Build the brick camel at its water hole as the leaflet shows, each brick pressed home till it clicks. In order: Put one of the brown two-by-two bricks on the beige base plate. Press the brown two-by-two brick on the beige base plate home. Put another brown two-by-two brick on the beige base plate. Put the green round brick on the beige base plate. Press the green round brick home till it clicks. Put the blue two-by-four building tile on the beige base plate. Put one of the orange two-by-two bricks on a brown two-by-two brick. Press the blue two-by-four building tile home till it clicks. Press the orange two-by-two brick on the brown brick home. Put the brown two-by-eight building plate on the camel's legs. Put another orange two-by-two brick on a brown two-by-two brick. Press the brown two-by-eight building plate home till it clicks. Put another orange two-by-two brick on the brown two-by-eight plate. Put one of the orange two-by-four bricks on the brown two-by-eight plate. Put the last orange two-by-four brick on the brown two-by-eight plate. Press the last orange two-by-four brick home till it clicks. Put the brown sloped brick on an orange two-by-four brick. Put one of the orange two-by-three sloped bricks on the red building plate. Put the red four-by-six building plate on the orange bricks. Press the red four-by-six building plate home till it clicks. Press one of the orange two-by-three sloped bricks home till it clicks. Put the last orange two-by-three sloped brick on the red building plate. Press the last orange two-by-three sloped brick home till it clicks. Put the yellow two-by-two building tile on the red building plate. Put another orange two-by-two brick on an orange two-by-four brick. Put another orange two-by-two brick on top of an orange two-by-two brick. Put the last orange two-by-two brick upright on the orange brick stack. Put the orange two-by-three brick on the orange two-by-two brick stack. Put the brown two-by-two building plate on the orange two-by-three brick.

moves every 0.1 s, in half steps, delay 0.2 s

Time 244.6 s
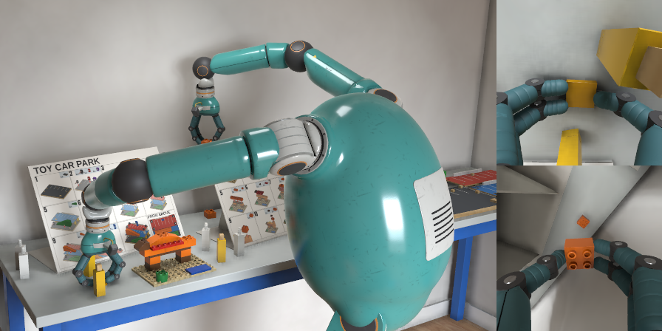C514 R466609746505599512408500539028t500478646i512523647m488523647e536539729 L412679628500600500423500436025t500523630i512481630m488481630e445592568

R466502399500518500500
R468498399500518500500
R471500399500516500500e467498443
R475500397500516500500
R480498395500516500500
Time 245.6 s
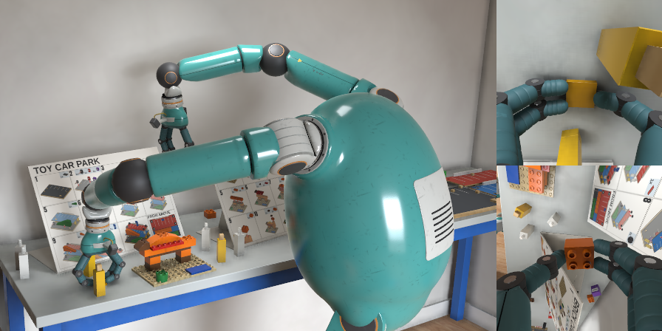C514 R453608692509599511424500564028t500478646i512523647m488523647e520538698 L412679628500600500423500436025t500523630i512481630m488481630e445592568

R540542421498514499500e504484480
R532568448498514499500e495506488
R518594470500514500500e485530493
R509606487499512502500e478544495
R503606497499510502500e477556502
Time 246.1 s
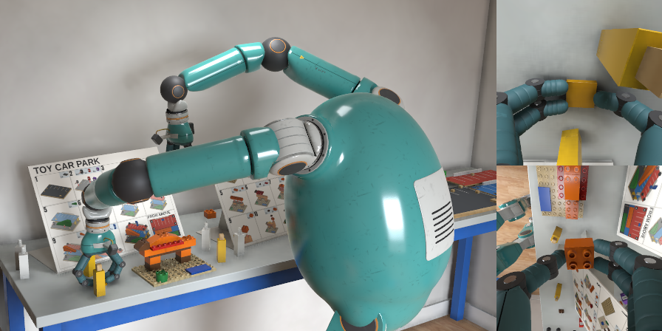C514 R461620671511599509434500575028t500478646i512523647m488523647e519538692 L412679628500600500423500436025t500523630i512481630m488481630e445592568

R497598500500510500500e478572510
R500594500500510500500
R500572500
R500548500500504500500
R500524500
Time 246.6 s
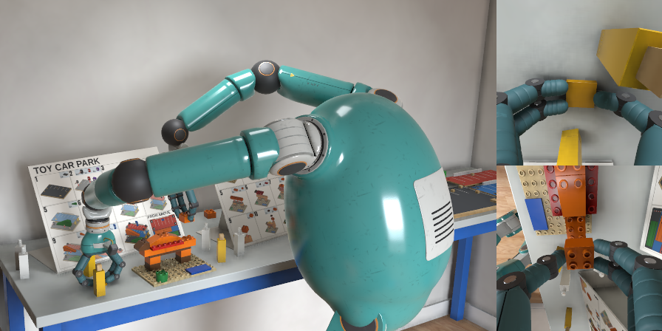C514 R462649670511599508441500581028t500478646i512523647m488523647e514554693 L412679628500600500423500436025t500523630i512481630m488481630e445592568

hold
hold
hold
R503502497500498503500
R507504495502494504500
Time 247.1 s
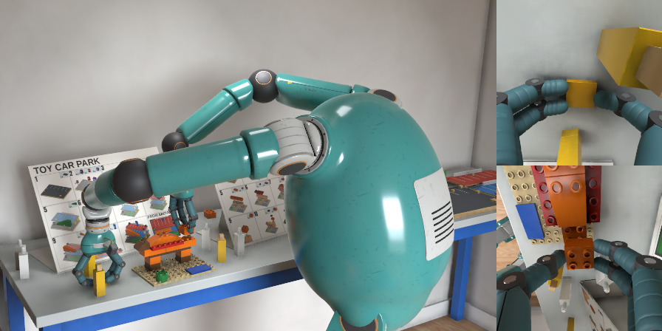C514 R462652670511599508442500581028t500478646i512523647m488523647e513557693 L412679628500600500423500436025t500523630i512481630m488481630e445592568

R507506495
R504508498502498501500
R501508498500498500500
hold
hold
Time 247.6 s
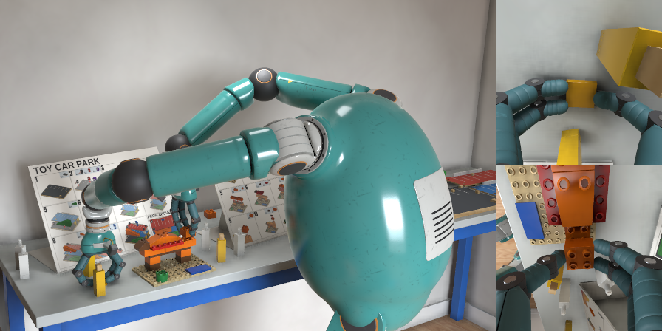C514 R463654669509599509440498580028t500478646i512523647m488523647e514556693 L412679628500600500423500436025t500523630i512481630m488481630e445592568

hold
R501500498t500511496i500491497m500491497
R501502498t500519493i500485495m500485495
R498504499t500523491i500482494m500482494
R498506499i500482494m500482494 Lm500503499
R500504500
R500502503
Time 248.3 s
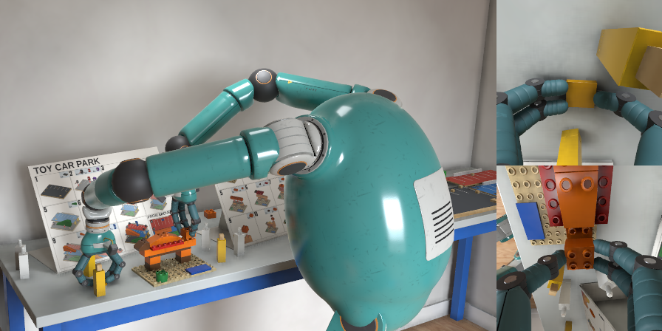C514 R463654669509599509439499580026t500479645i512522646m488522646e513557693 L412679628500600500423500436025t500523630i512481630m488481630e445592568

hold
R502502501
R501502498
hold
R501506498502500501500
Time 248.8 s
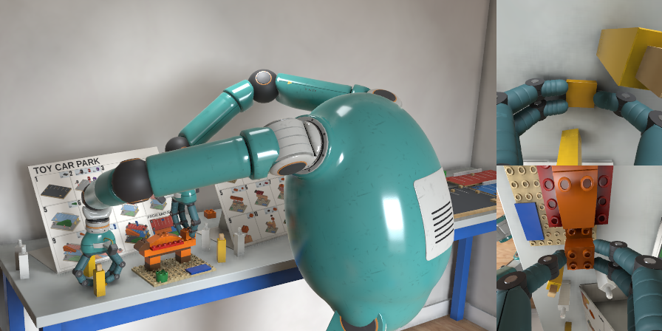C514 R463655669509599509439498580025t500479645i512522646m488522646e513557693 L412679628500600500423500436025t500523630i512481630m488481631e445592568

R501508498
R500510500
R502514501502500501500
R503516500
R503516500502500501500
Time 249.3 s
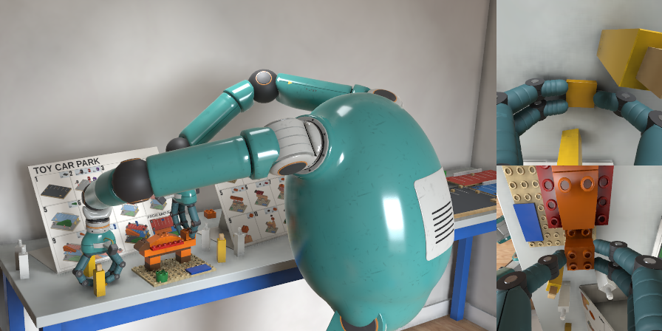C514 R463656669508599510439497579025t500479645i512522646m488522646e513557693 L412679628500600500423500436025t500523630i512481630m488481631e445592568

R503518500
R503520500503500500500
R502522501
hold
R503520503
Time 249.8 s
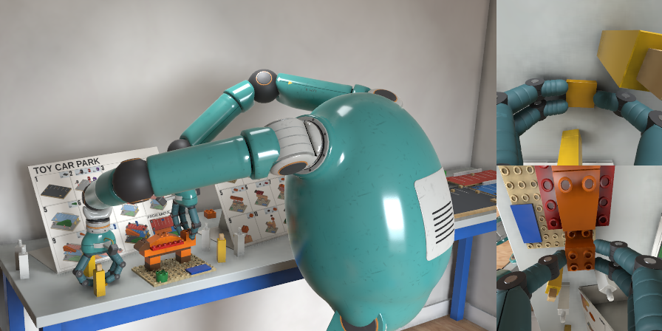C514 R463656669507599512440495579025t500480645i512522646m488522646e513557692 L412679628500600500423500436025t500523630i512481631m488481631e445592568

hold
R502518501498500499500t500516494i500487496m500486496
R502508501497500497500t500506498i500495499m500495499e500504500 L497494500
R500498500495500496500t500499500i500501500m500501500e500500503 L497486500
R500498500t500498500i500502500m500502500e500500503 L499478502
R500496500t500497500i500503500m500503500e500498503 L502474501
R500482500t500496500i500503500m500504500e504488501 L500454503
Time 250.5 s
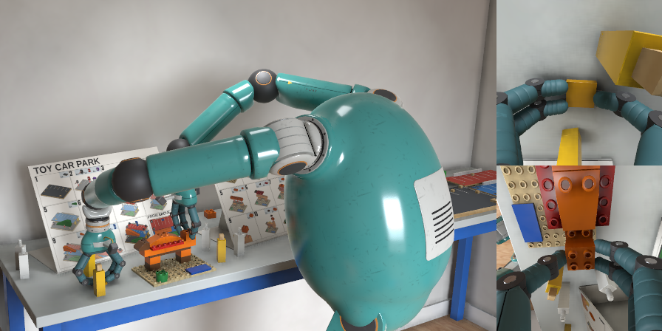C514 R463656669509599510439498580029t500478645i512524646m488524646e513557692 L412677627501600500423500436025t500523630i512481631m488481631e445590567

R499466502t500487500i500511500m500511500e506476502 L503438503
R496440507t500486500i500511500m500511500e511460509 L511420509500502500500
R500426513498502499500e515452516 L525416514
R492412530497502500500e522446524 L536410529500502500500
R488418551497502500500 L553426540
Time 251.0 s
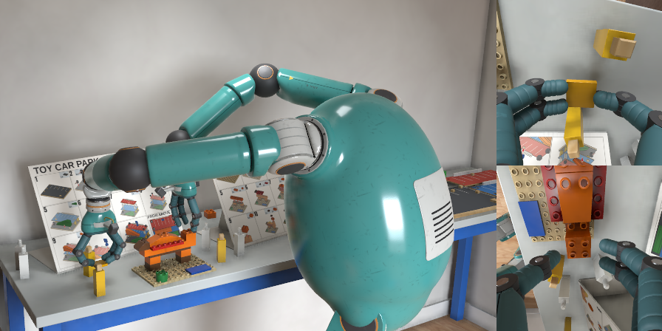C514 R463643670508599509440498580054t500464645i512535647m488535646e516548694 L414658630500600500423500436025t500523630i512481631m488481631e445581564

R484438571497504500500 L566452552498502499500
R478456587499504502500 L574470558
R476476595499502502500 L578488562500502500500
R478490599497502503500e510514540 L580500564501504498500
R482498601497504503500 L578510559
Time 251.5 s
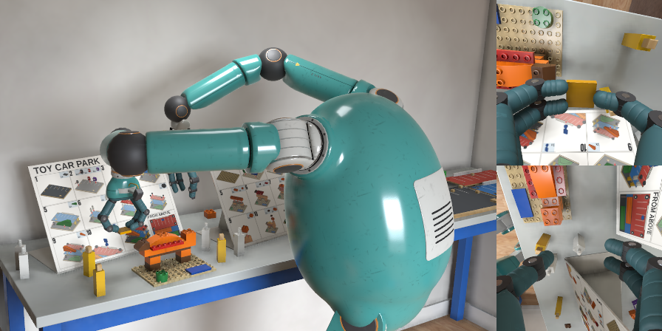C514 R458628687507599507442498581057t500462645i512537646m488537646e521543706 L430645642500600500422500438025t500523630i512481631m488481631e443577570

R485500603499504502500 L568514553
R495504604499504502500 L550520537
R502502602 L529522522500502500500
R510500601499502504500e522510542 L513514509
R519500601497504503500e526506543
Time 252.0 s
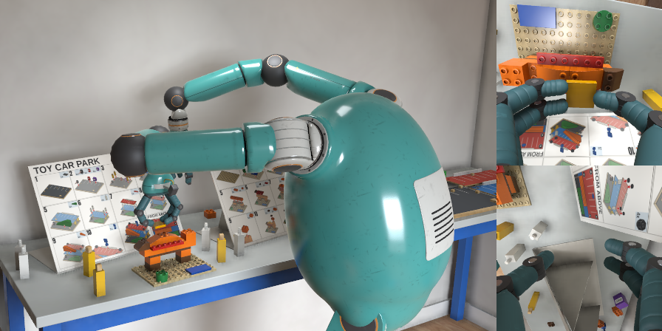C514 R455627716506600504445499583057t500462645i512537646m488537646e524549717 L447649655500600500421500439025t500523630i512481631m488481631e442582582

R529500599497504503500e529504546
R537506595499504502500
R538504594500504503500
R542518589499504502500 L500502500
R540534585497502503500
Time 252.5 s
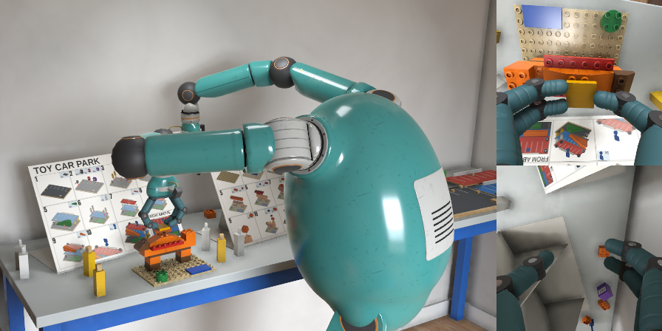C514 R462627743503600503448499585057t500462645i512537646m488537646e532551730 L448649656500600500420500439025t500523630i512481631m488481631e443582582

R535554575497502503500e522534532
R528576559499504502500e510544519
R520586544
R513592527499502502500
R508588515500502503500
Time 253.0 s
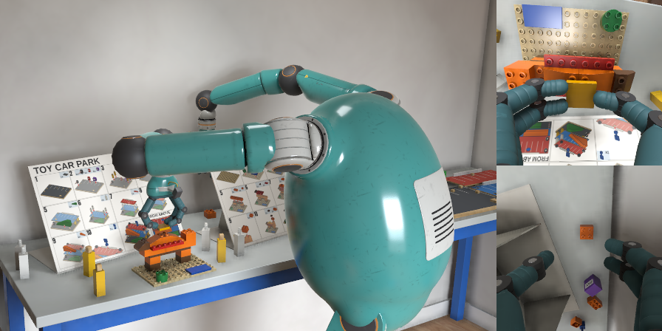C514 R472644764501600500450500587057t500462645i512537646m488537646e537562738 L448650656500600500420500439025t500523630i512481631m488481631e443582582

R503568505
R499544502
R500522500
hold
R500500500
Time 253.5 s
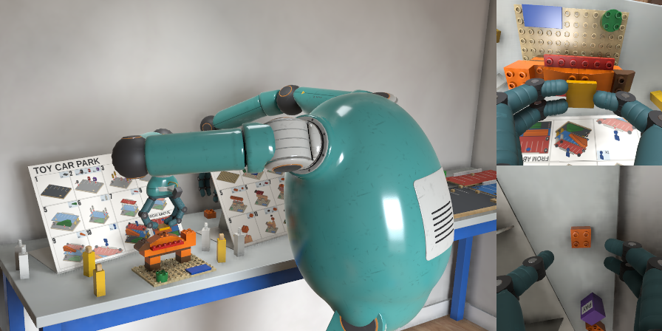C514 R473660766500600500451500587057t500462645i512537646m488537646e536574738 L448650656500600500420500439025t500523630i512481631m488481631e443582582

hold
L500502500
L503510503
L505516504
L503516503
L502512501
